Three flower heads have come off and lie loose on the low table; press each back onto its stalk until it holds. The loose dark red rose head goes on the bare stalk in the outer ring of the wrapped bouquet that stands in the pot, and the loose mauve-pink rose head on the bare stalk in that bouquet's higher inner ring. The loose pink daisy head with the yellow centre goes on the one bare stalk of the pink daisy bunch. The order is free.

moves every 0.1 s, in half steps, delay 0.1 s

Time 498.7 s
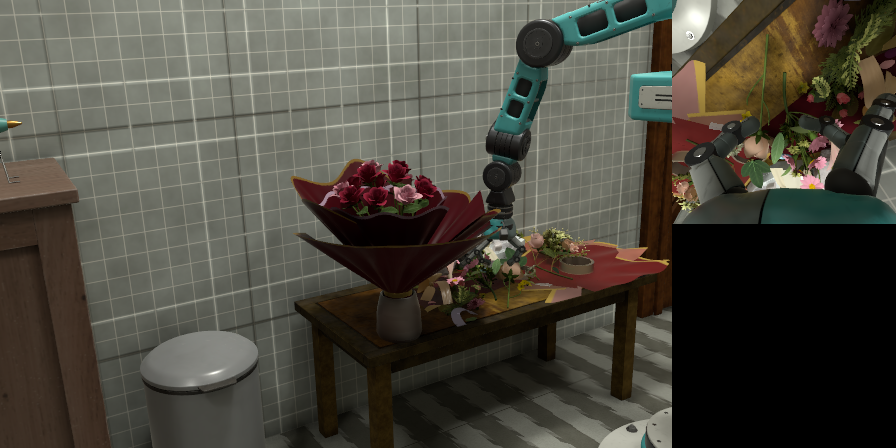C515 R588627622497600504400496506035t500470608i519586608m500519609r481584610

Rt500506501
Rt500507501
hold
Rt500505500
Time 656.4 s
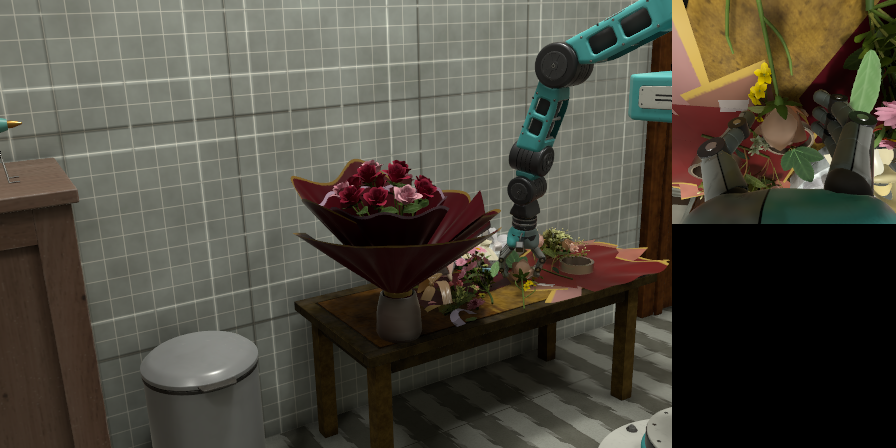C515 R608638642499599514405494532061t500461621i519536623m500537623r481536623

hold
hold
hold
hold
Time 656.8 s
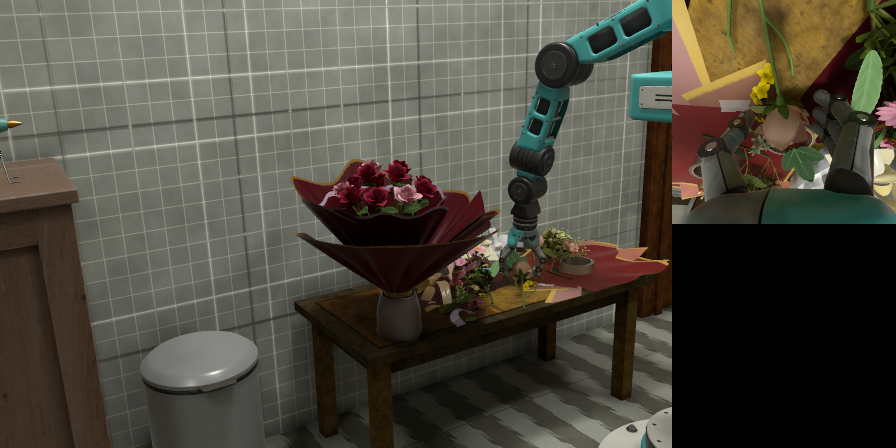C515 R609638642499599514405494532061t500461621i519536623m500537623r481536623

hold
hold
hold
hold
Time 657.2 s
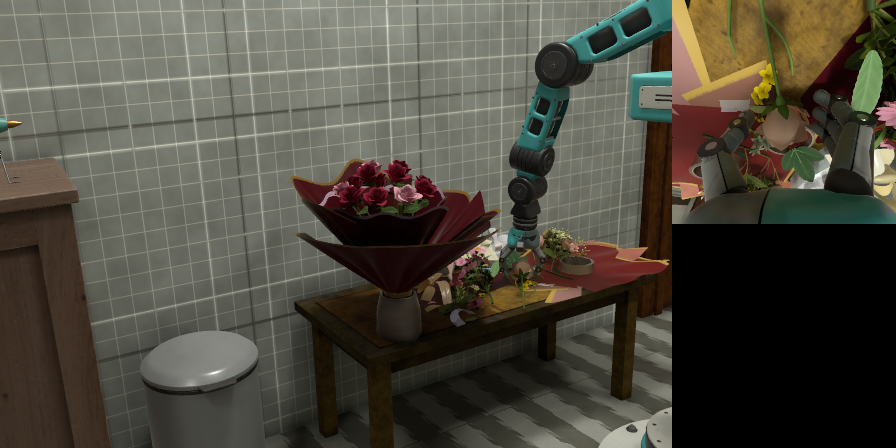C515 R609638642499599514405494532061t500461621i519536623m500537623r481536623

hold
hold
hold
hold
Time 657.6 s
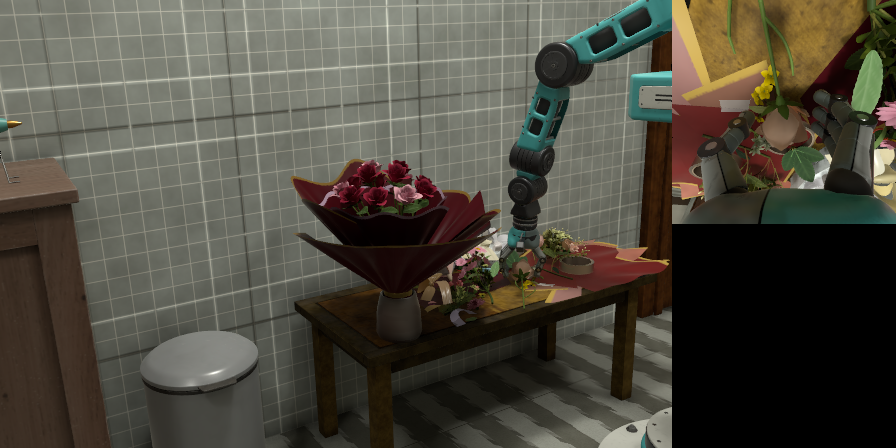C515 R609638642499599514405494532061t500461621i519536623m500537623r481536623

hold
hold
hold
hold
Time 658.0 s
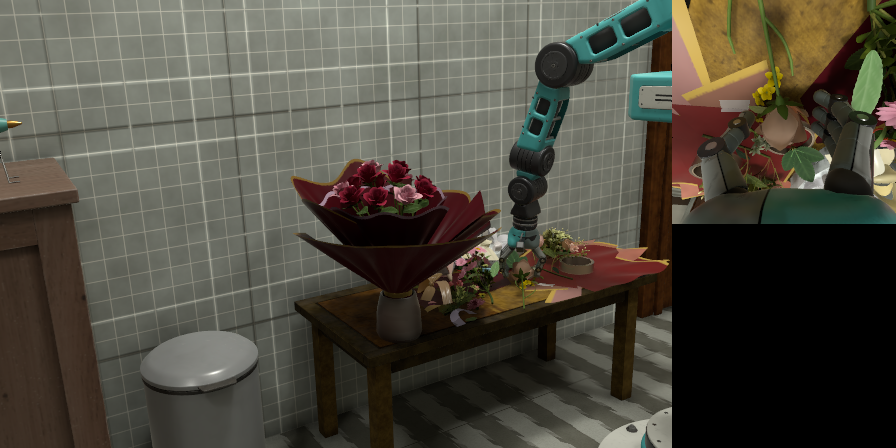C515 R609638642499599514405494532061t500461621i519536623m500537623r481536623

hold
Rt500503500i500497500m500498499r500497500
R498502501t500506500i500495500m500495499r500495500
Rm500495500
Rt500505500i500495500m500495500r500495500
R498500501t500505500i500496500m500496500r500496500
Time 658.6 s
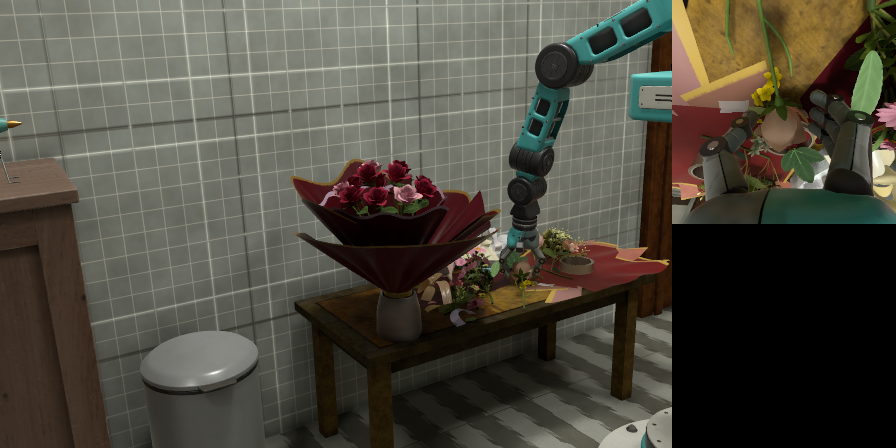C515 R608639642499599514405495532053t500465621i519532623m500533623r481533623

Ri500498500m500498500r500498500
Rt500507500i500497500m500497500r500497500
Rt500509499i500497500m500495500r500496500
hold
Rt500509499i500496500m500492499r500493499
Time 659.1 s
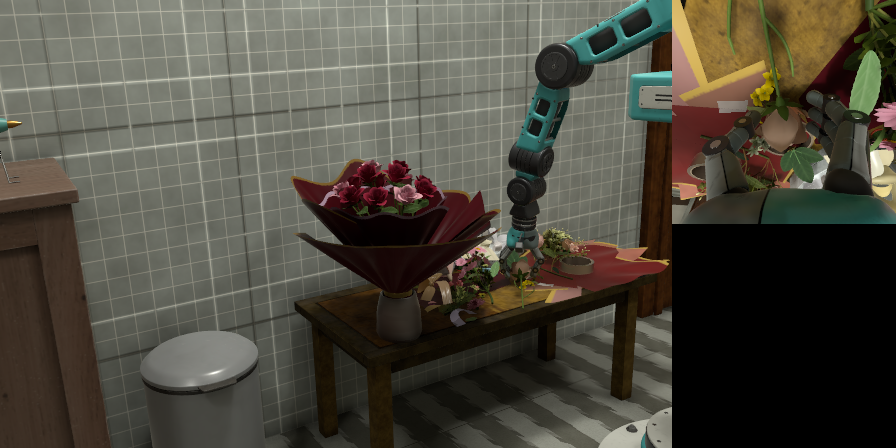C515 R608639642499599514405495532049t500468622i519529623m500532623r481531623

hold
hold
R500496500t500507499m500493499r500494499
R498492499t500506500m500495500r500495500
R498488501502500499500t500505500i500501500r500496500
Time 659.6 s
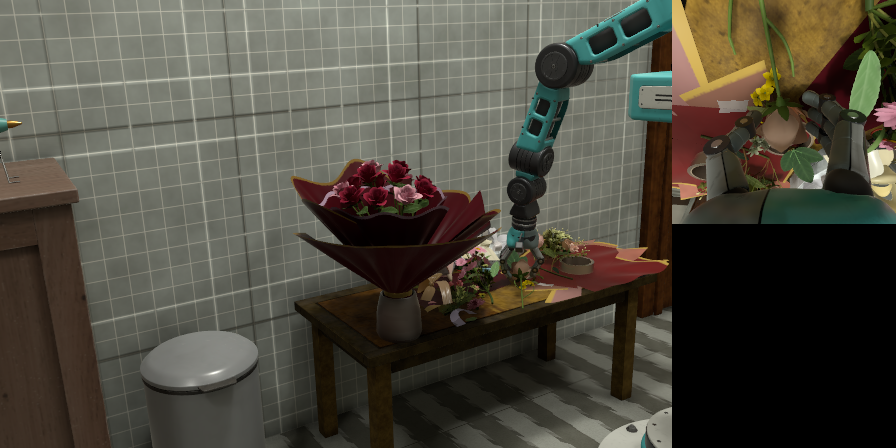C515 R608638642499599514405495532048t500469622i519525623m500532623r481530623

R500488500t500504500
R500492500
Rt500504499i500501500
hold
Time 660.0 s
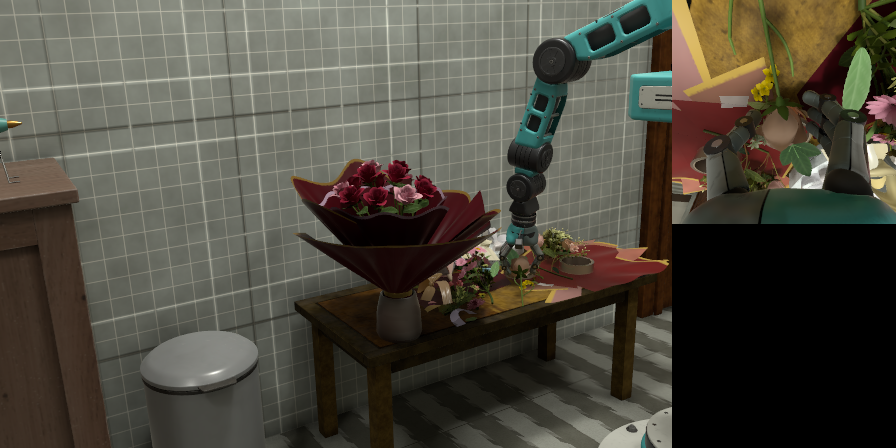C515 R608636642499599515405495532048t500468622i519526623m500532623r481530623

Rt500505499
Rt500506499
Rt500507499m500495499r500496499
hold
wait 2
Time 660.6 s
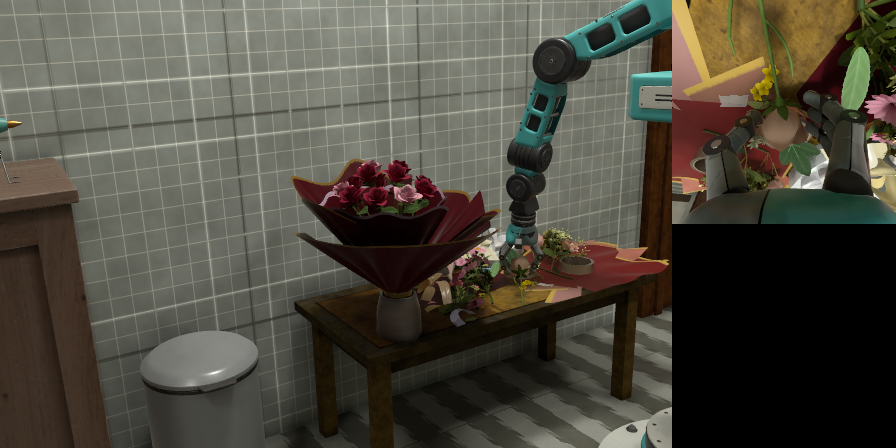C515 R608636643499599515405495532048t500468622i519526623m500531623r481530623

R500500500504500509500
R498500499505500520500
R500500500505500524500
R499502502507500527500
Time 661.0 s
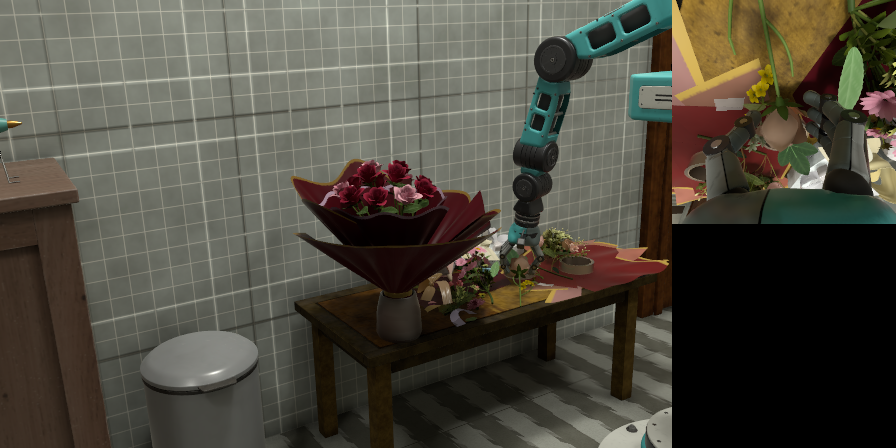C515 R607636643490598517406485531048t500468622i519526623m500531623r481530623

R499506502507500527500
R500508500505500526500
R499508502502500523500
R500508500499500518500
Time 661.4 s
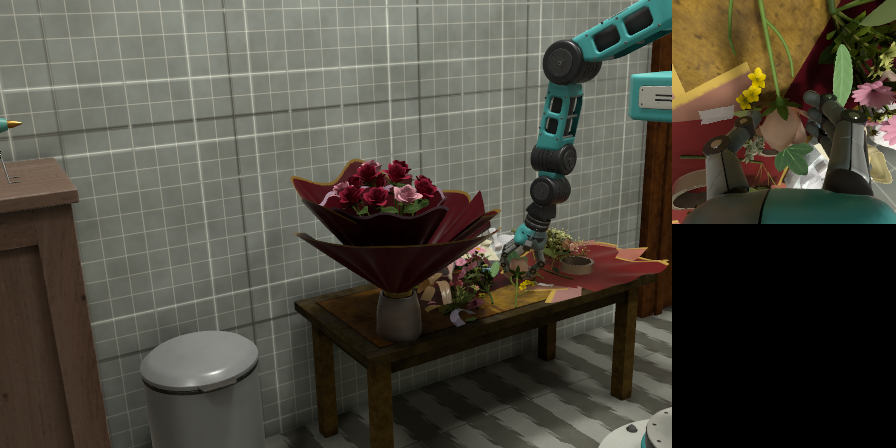C515 R607637643471593521411466530048t500468622i519526623m500531623r481530623

R500508500499500510500
R499506502498500506500
hold
R502502501498500499500
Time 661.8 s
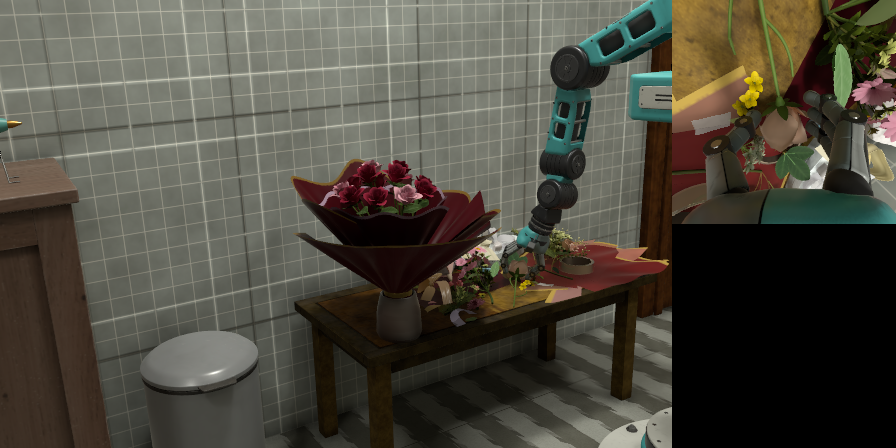C515 R607639643464591520414459531048t500468622i519526623m500531623r481530623

hold
hold
Rt500505500m500496500
Rt500502500m500498500r500499500
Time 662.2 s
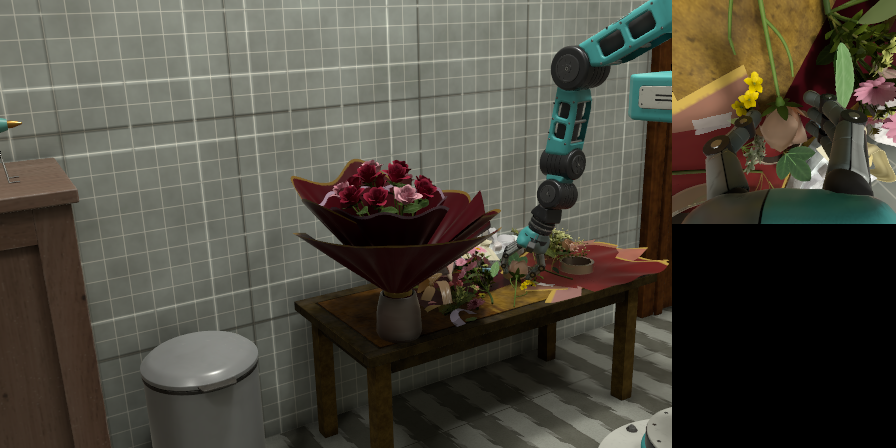C515 R607639643465592519414460531048t500468622i519526623m500531623r481530623

Rt500499500m500501500r500501500
Ri500501500
Rt500499500i500502500m500501500r500501500
Rt500499500m500501500r500501500
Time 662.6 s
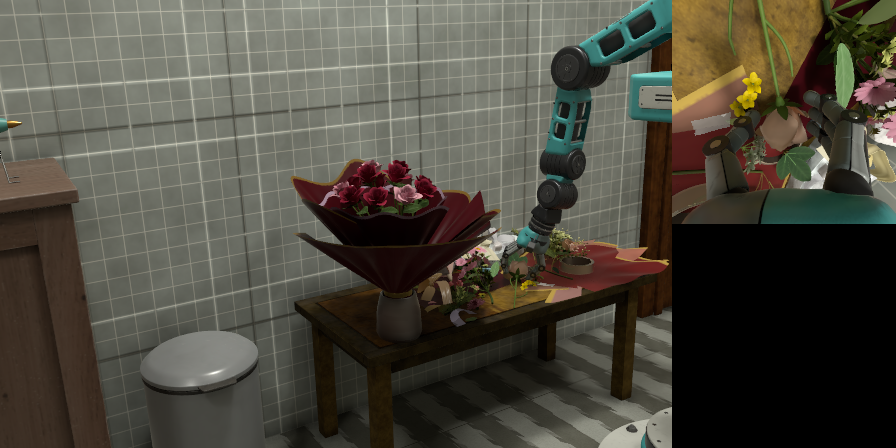C515 R607639643465592519414460531051t500467622i519527623m500532623r481531623

Rt500497500i500504500m500503500r500503500
Rt500494500i500508500m500505500r500506500
Ri500509500r500505500
Rt500497500m500502500
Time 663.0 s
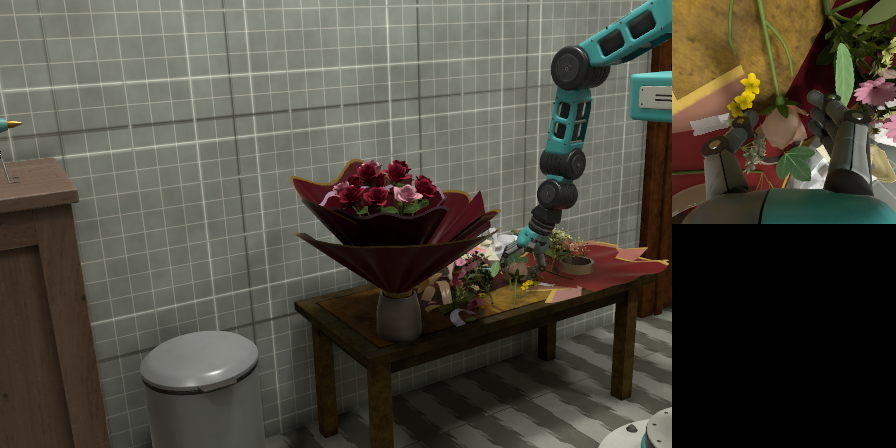C515 R607639643465592519414460531057t500464622i519532623m500535623r481535623

hold
hold
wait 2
R501500498
hold
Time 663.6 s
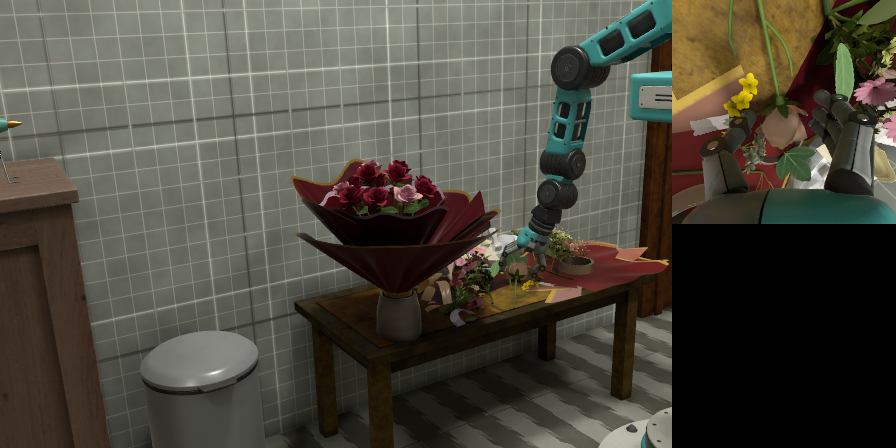C515 R607639643465592519414460531060t500462622i519537623m500537623r481537623

hold
R502500501
hold
hold
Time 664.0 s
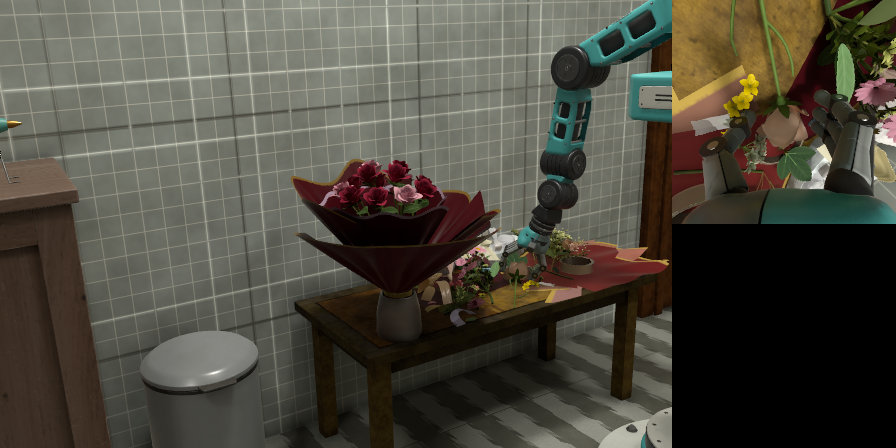C515 R607639643465592519414460531060t500462622i519537623m500537623r481537623

hold
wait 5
R502492499
R505484497
R507476496
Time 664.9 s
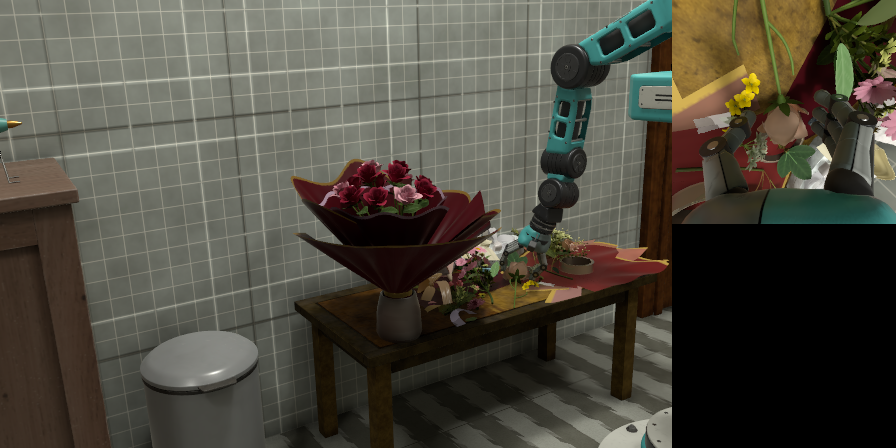C515 R608638643465591519414460531060t500462622i519537623m500537623r481537623

R512468493
R514464489
R512464487499502498500
R512460479496504493500
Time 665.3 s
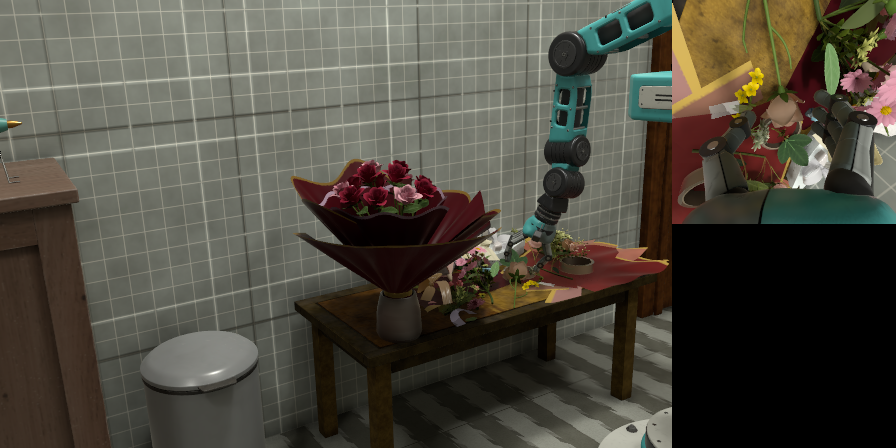C515 R610631641465592519414460531060t500462622i519537623m500537623r481537623

R511454470491508489500
R508450459488510484500
R504448451487510482500
R497450447485512479500
